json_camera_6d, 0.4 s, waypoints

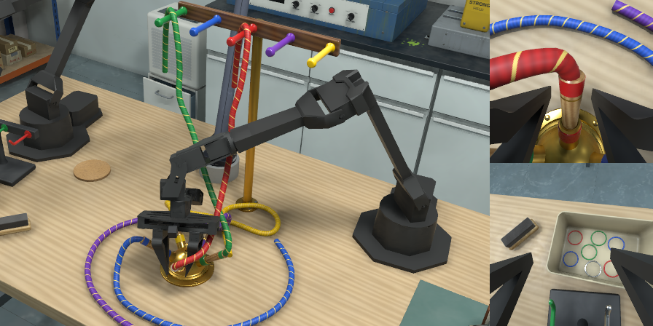R -622 -98 1309, -9 100 0, -96 -9 26, 66. L -127 200 1149, -4 98 18, -99 -7 14, 34. Camera 862, 5 -83 -55
{"right": {"position": [-0.622, -0.098, 1.309], "rotation": [-0.256, -0.020, -0.966, -0.962, -0.091, 0.257], "gripper": 0.066}, "left": {"position": [-0.127, 0.200, 1.149], "rotation": [-0.149, 0.167, -0.975, -0.988, -0.066, 0.140], "gripper": 0.034}}

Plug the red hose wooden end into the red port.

{"right": {"position": [-0.622, -0.098, 1.309], "rotation": [-0.255, -0.019, -0.967, -0.962, -0.092, 0.256], "gripper": 0.066}, "left": {"position": [-0.127, 0.200, 1.149], "rotation": [-0.149, 0.167, -0.975, -0.988, -0.066, 0.140], "gripper": 0.046}}
